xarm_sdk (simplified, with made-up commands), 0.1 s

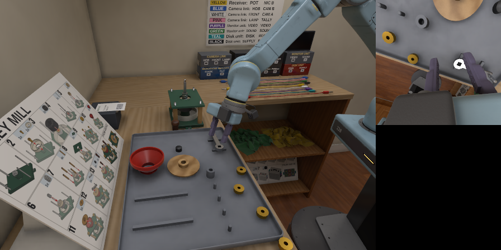R 652 171 95, 23 23 -95, 72 -70 0, 39. Camera 710 713 451, 8 -86 -50, -100 -9 0
arm.set_servo_cartesian([651.8, 171.4, 94.7, 179.8, -19.1, 46.0])
arm.set_gripper_position(460)

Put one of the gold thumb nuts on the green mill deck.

arm.set_servo_cartesian([639.7, 196.2, 83.7, 180.4, -24.3, 64.3])
